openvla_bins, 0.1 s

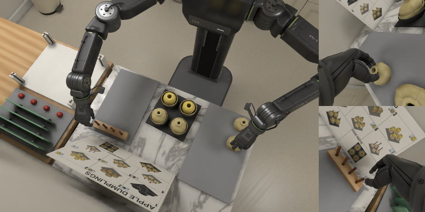R -289 64 967, 5 37 93, -10 93 -36, 9, tips 13 24 104, 13 55 106, 6 36 62, -9 34 55, -18 33 50. L 330 151 957, 5 37 93, 71 -66 22, 24, tips 13 -21 105, 20 -58 106, 5 -58 106, -8 -34 55, -18 -32 50. Base. Camera 1017, -5 -37 -93

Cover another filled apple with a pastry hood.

128 128 128 128 128 128 28 128 128 128 128 128 128 128 128 128 128 128 128 128 128 128 128 128 128 128 128 128 47 128 127 128 128 130 128 128 130 128 128 128 128 128 128 128 128 128 128
